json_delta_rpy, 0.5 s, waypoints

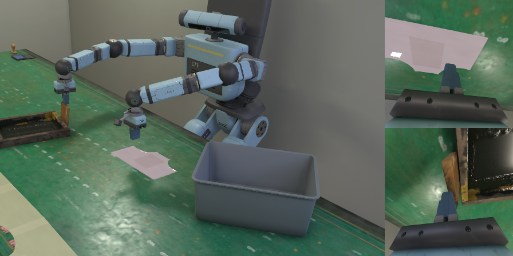R 824 -264 120, -1 0 -100, 98 -19 -1, 0. L 764 248 102, 0 0 -100, 2 -100 0, 0. Camera 1737 1651 896, -62 -67 -40, -74 67 5

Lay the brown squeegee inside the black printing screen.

{"right": {"position": {"x": 10.1, "y": -1.8, "z": 6.6}, "rotation": {"roll": 0.0, "pitch": -0.1, "yaw": 0.0}}, "left": {"position": {"x": 0.2, "y": 0.0, "z": -0.2}}}
